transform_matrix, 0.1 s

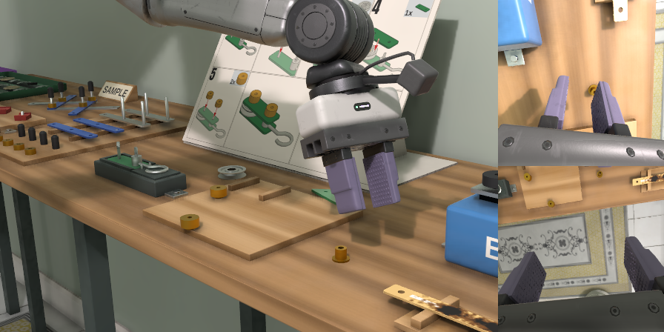R 446 36 306, -5 40 -92, 100 5 -3, 94. L 509 237 65, 39 -11 -91, -28 -96 0, 30. Camera 940 -272 291, -74 61 -28, 65 76 -4
right matrix: -0.036 0.998 -0.047 0.446 0.915 0.051 0.400 0.036 0.402 -0.029 -0.915 0.306; gripper: 0.094
left matrix: 0.880 -0.275 0.388 0.509 -0.251 -0.961 -0.114 0.237 0.404 0.003 -0.915 0.065; gripper: 0.030

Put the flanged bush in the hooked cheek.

right matrix: -0.036 0.998 -0.046 0.446 0.915 0.051 0.400 0.036 0.402 -0.028 -0.915 0.306
left matrix: 0.868 -0.317 0.383 0.505 -0.289 -0.948 -0.130 0.219 0.404 0.003 -0.915 0.064
